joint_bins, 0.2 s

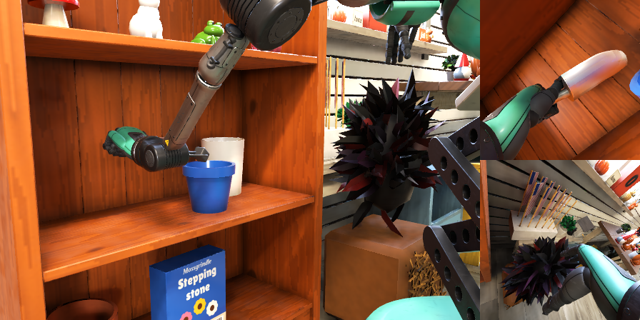R joints 135 15 -89 114 -110 95 -82, 505 77 769, 0 0 -100, 100 0 0, 96, tips 15 -12 123, 21 106 124, 4 106 125, -13 107 122, -28 104 102. L joints -38 47 31 81 82 42 -9, 326 752 525, 56 57 -60, -50 -35 -79, 0, tips 63 -96 79, 22 -39 66, 5 -44 69, -12 -44 63, -29 -45 51. Torso joints 15. Camera -580 473 660, 99 1 -15, 1 -100 -1

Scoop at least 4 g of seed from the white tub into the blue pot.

128 128 128 128 128 128 128 255 128 128 128 128 128 128 128 128 128 128 128 128 128 128 128 124 113 145 154 127 135 103 0 128 128 128 128 128 128 128 128 127 128 128 128 128 128 128 128
